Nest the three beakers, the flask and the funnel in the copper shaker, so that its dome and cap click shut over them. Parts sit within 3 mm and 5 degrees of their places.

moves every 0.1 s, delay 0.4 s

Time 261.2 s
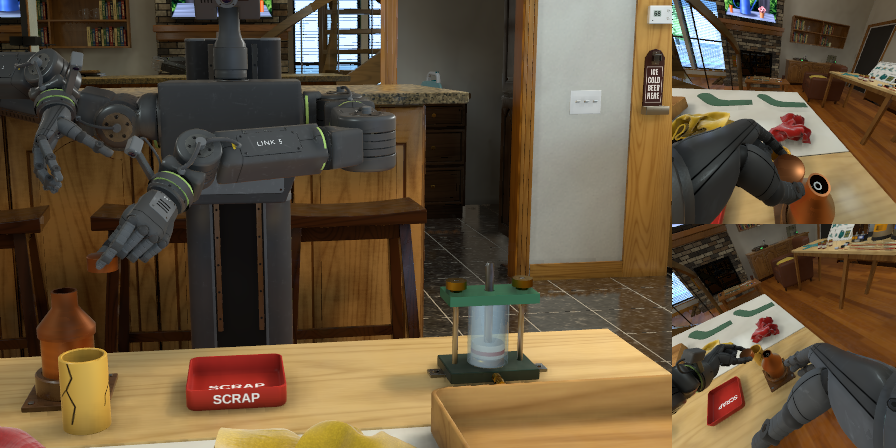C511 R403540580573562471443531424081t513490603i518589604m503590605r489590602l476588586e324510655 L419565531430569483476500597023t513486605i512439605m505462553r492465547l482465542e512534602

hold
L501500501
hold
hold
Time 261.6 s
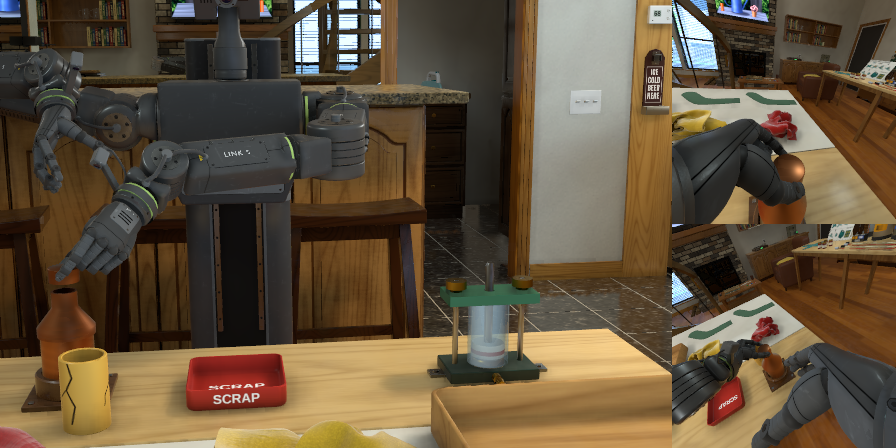C511 R403540580573562471443531424081t513490603i518589604m503590605r489590602l476588586e324510655 L409569531430569484478500598023t513486605i512439605m505462553r492465547l482465542e499537601

hold
L502499501t500483496r500499500
L503499501
hold
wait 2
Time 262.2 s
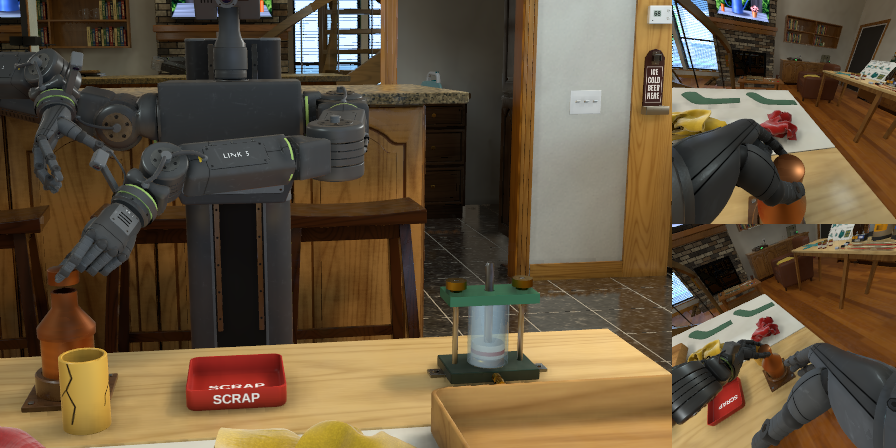C511 R403540580573562471443531424081t513490603i518589604m503590605r489590602l476588586e324510655 L409569531430569484478501598023t513486605i512439605m505462553r492465547l482465542e499537601

hold
L500502500e496500500
L499506499499501500500e495500500
L499508499
L499509500499500500500
L500508501
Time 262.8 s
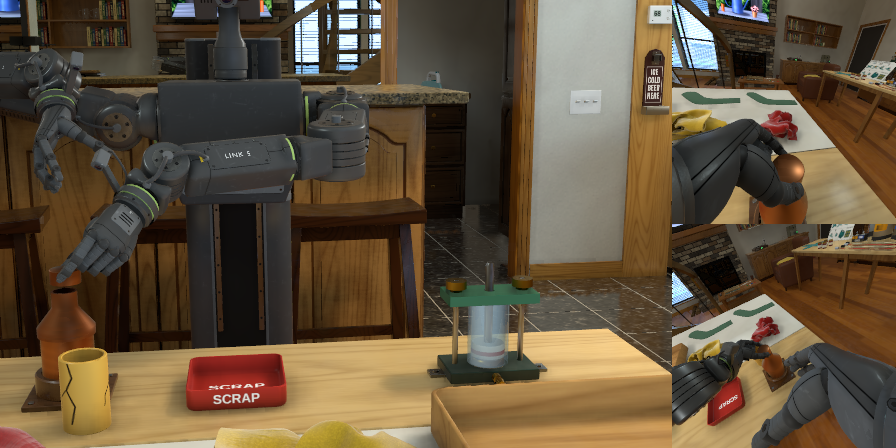C511 R403540580573562471443531424081t513490603i518589604m503590605r489590602l476588586e324510655 L410569531430569484478501598022t512486604i512439605m505462553r492464547l482465542e500537601

L501508501
L501508501
L501508501
hold
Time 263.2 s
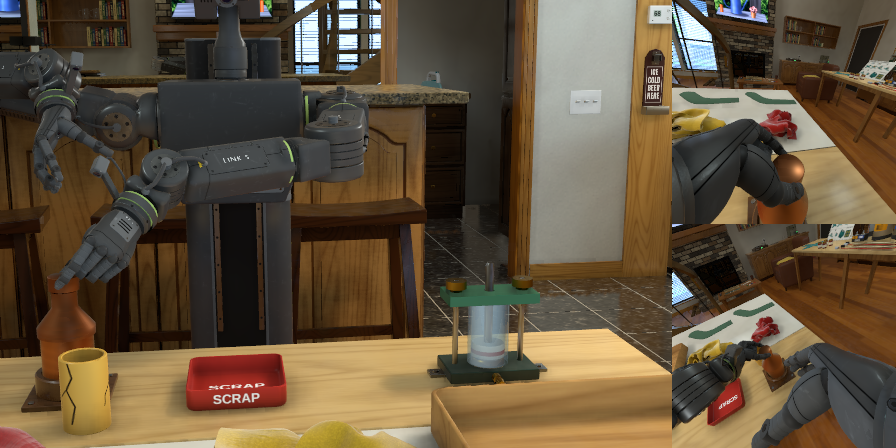C511 R403540580573562471443531424081t513490603i518589604m503590605r489590602l476588586e324510655 L409572530430569484479501598022t512486604i512439605m505462553r492464547l482465542e499537601

hold
hold
hold
L501500502t501491499i501508498
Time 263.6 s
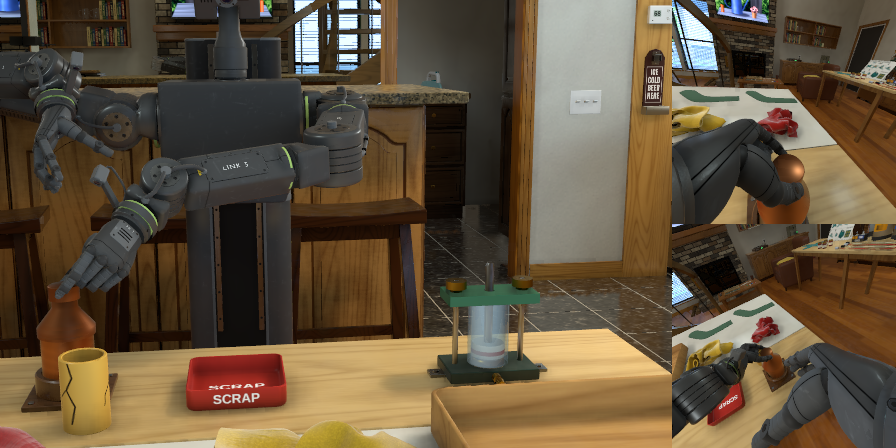C511 R403540580573562471443531424081t513490603i518589604m503590605r489590602l476588586e324510655 L409575530430569483478501598022t512486604i512439605m505462553r492464547l482465542e498540602

L501501502t499500500i500501500
L501501501t500501500i500499500
L501500501t500502500i500499500
L501494501t500502500i500498500
L501487502t500503500i500498500
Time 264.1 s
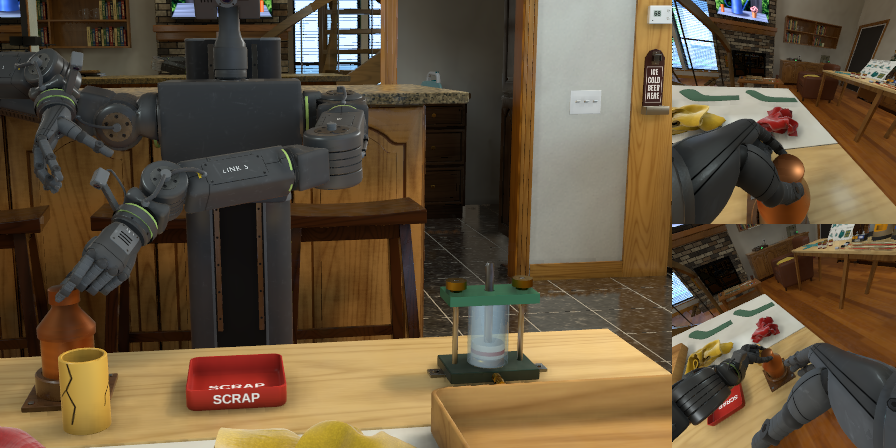C511 R403540580573562471443531424081t513490603i518589604m503590605r489590602l476588586e324510655 L409576531430569483478501598023t513486604i512438605m505462553r492464547l482465542e498540602

L500483506t500507500i500491500m500501504r500500502l500502502
L500484512t500505500i500492500m500500505r500501503l500502505
L499489520t500503500m500500505r500502506l500501503
L499495524m500500505l500499504e510498500
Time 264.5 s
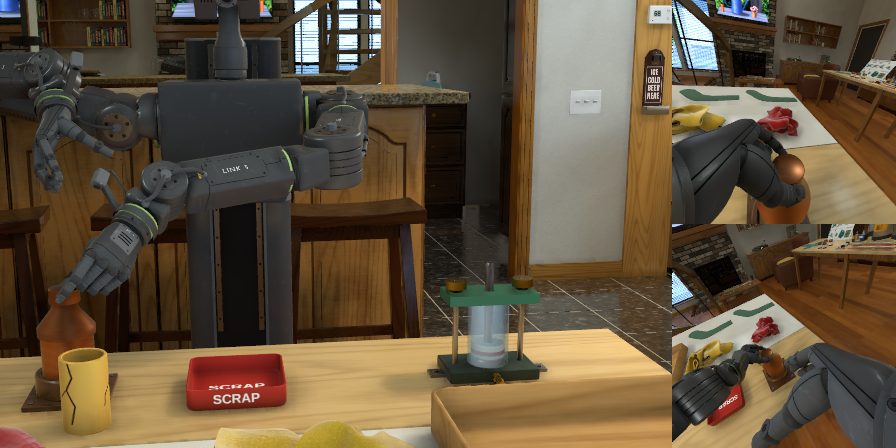C511 R403540579573562471443531424081t513490603i518589604m503590605r489590602l476588586e324510655 L409575530430569483478501598027t513488604i512436605m505462553r492464547l482465542e498540602

L499501521m500501504r500500503l501500503e507500500
L499506514m500501504r500500502l501501503
L500510507r500500502l501501502
L501512504l500500501
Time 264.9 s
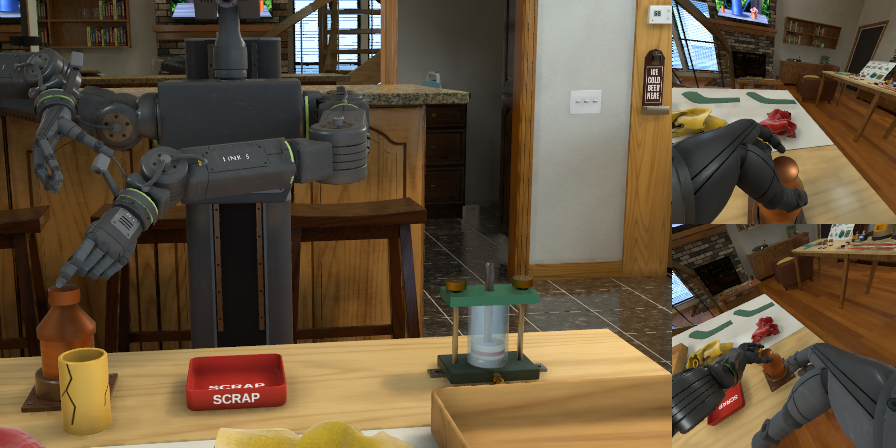C511 R403540580573562471443531424081t513490603i518589604m503590605r489590602l476588586e324510655 L408571536430569483478502598036t512494604i512428605m505463558r492466552l482466546e501538601

L502513503l500500501
L502516502i499501500r500500501
L501518501i498502500
L501518500i496503500
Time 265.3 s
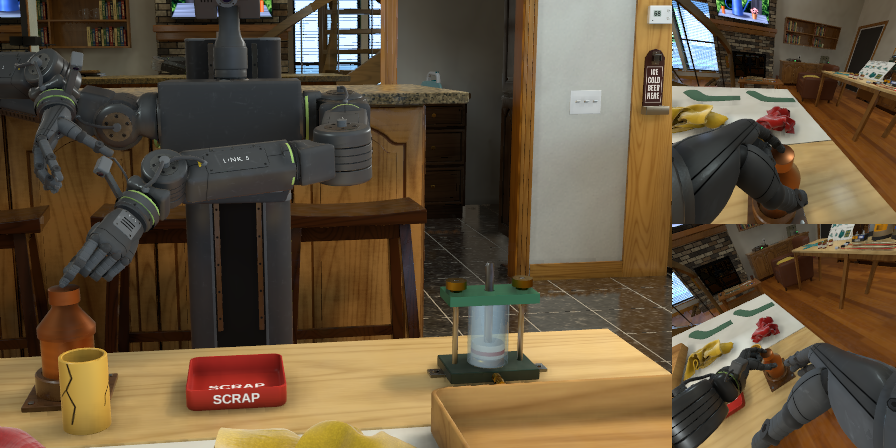C511 R403540580573562471443531424081t513490603i518589604m503590605r489590602l476588586e324510655 L408573539430569483478502598035t512494604i513428605m505464562r492466555l482467549e502539602

L500517499i494504500
Li492505500
Li490506500
Li490507500
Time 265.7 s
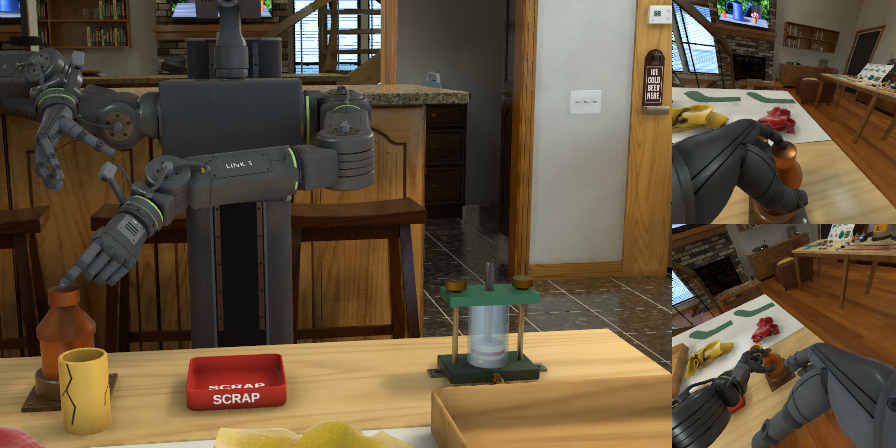C511 R403539580573562471443530423081t513490603i518589604m503590605r489590602l476588586e324510655 L409574540430568481478504597036t512494604i518426605m505464562r492466555l482467550e503541602

Li489507500
Li489508500
L498512498i488509500
L498506498i488510499
L498499498
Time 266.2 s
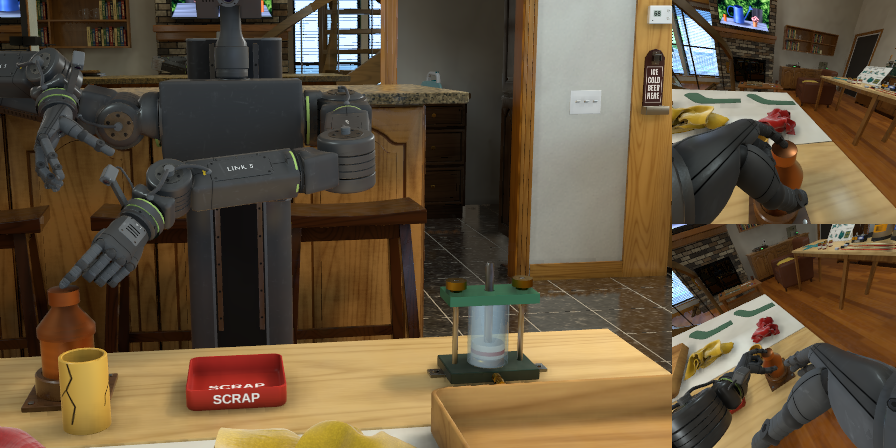C511 R403539581573562471443530423081t513490603i518589604m503590605r489590602l476588586e324510655 L409575540429568480478506597037t513494604i519425605m505464562r492466555l482467550e503542602

L498492498i490511499e497489499
L499489498i492510499e497488499
L501488499e498489499
L502488494i497503499e496491499
L503493486i500496500e494494500
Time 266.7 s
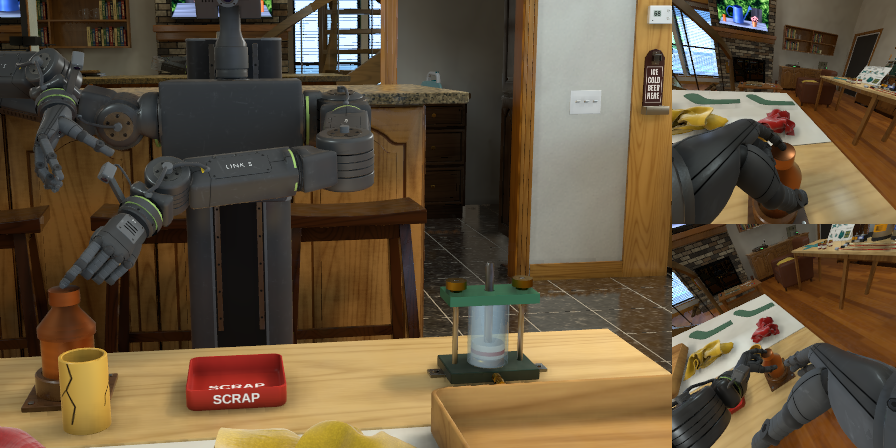C511 R403540580573562471443531423081t513490603i518589604m503590605r489590602l476588586e324510655 L408573539429568481478505597036t513494604i514427605m505464562r492466555l482467550e503541602

L503499479i501494500e489498500
L503506479e489503501
L504512486e492507501
L506517494i501499500e498509501
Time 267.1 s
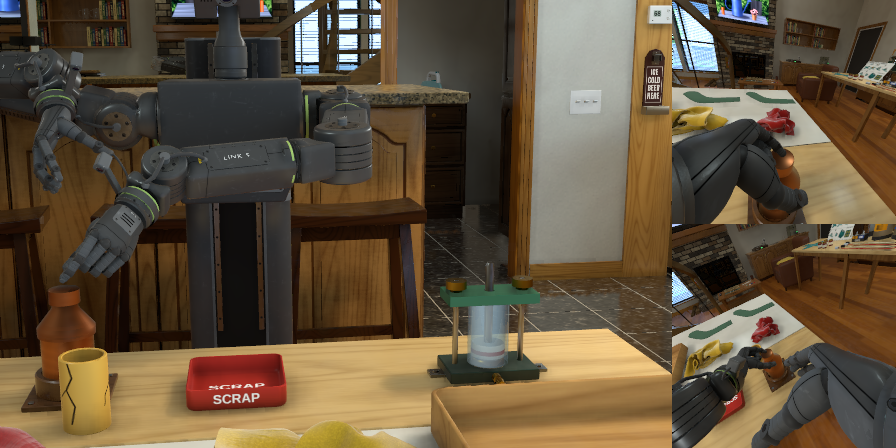C511 R403540580573562471443531424081t513490603i518589604m503590605r489590602l476588586e324510655 L408570537430569483478502598032t512493604i511434605m505464562r492466555l482467550e502537601

L506516499
hold
hold
hold
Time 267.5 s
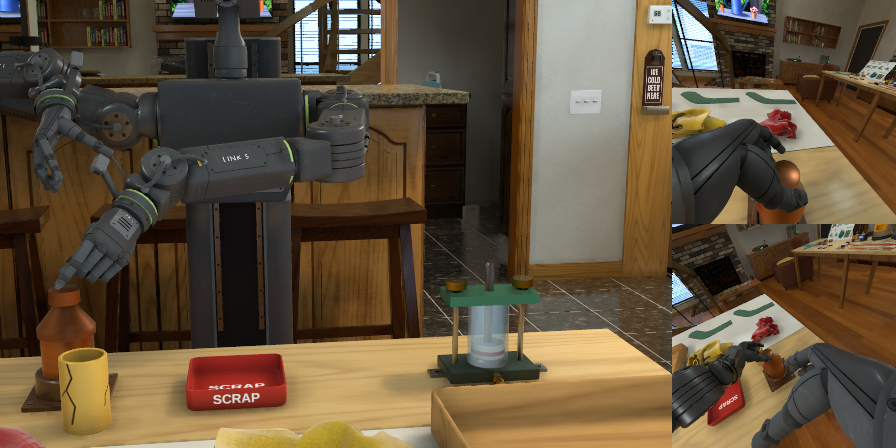C511 R403540579573562471443531424081t513490603i518589604m503590605r489590602l476588586e324510655 L409572531430569484478501598035t512493604i512429605m505464562r492466555l482467550e499538602

hold
Lt500497500i500502500
L500500500t500491500i500508500
Lt500488500i500512500
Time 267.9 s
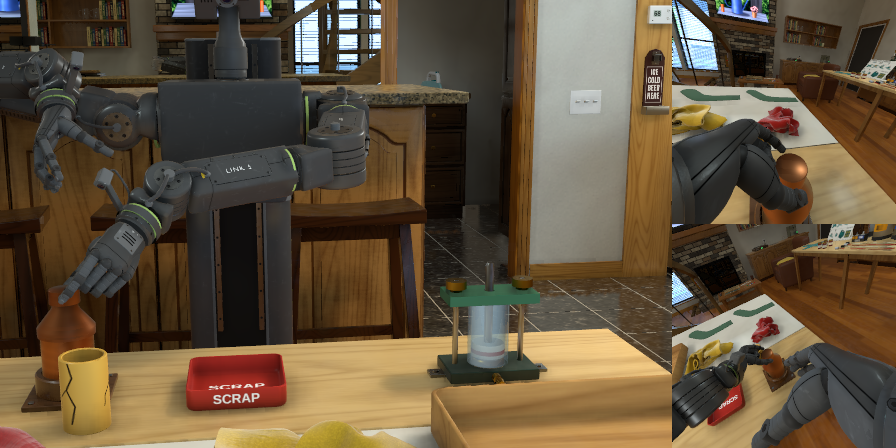C511 R403540580573562471443531424081t513490603i518589604m503590605r489590602l476588586e324510655 L410576531430569483478501598035t512494604i513429605m505464562r492466555l482467550e500540602

Lt500488500i500512500
Lt500501500i500503500
Lt501493499i501507499m500500499r500500499l500500499
Lt502485497i502514496m500500497r500500497l500500498
Lt502478495i502519494l501500498
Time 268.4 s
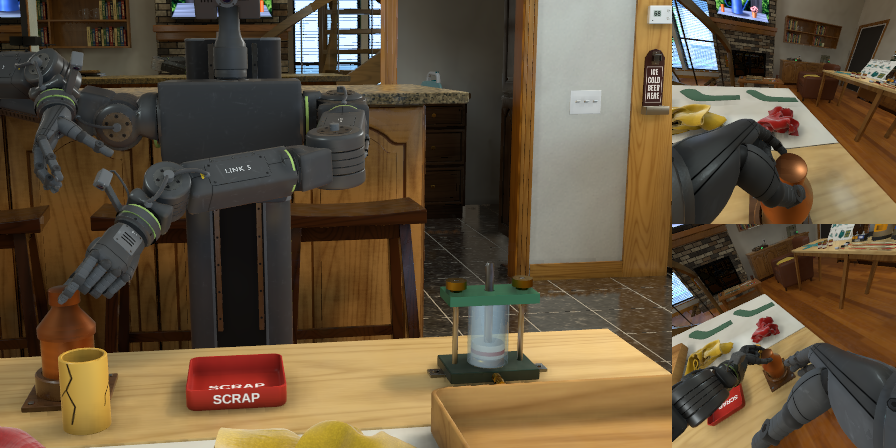C511 R403540580573562471443531424081t513490603i518589604m503590605r489590602l476588586e324510655 L410576531430569483478501598025t512487604i513435606m505464562r492466555l482467550e499540602

L501497501i502518495m500500497l501500498
L501496501t502477495i502520495m500500497r500500498l501500498
L501496501r500500498
Lm500500497r500500498l500500498
Li503521494r500500498l500500498
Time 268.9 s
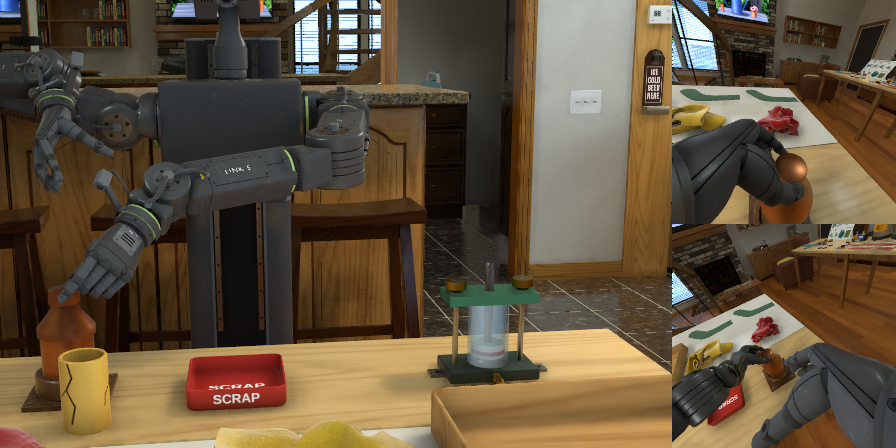C511 R403540580573562471443531424081t513490603i518589604m503590605r489590602l476588586e324510655 L410576531430569483478501598022t512486604i513439605m505464560r492466553l482467548e499540602

hold
Lm500500498r500500498l500500498
hold
L501499501t502489498i502511498m500500499
